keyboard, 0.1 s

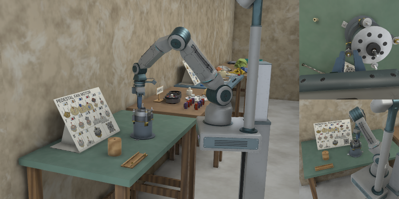R -56 460 1987, -1 100 1, 18 1 -98, 20. Base. Camera 1450, 0 21 98, 100 -1 0

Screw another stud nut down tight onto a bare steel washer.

> q9
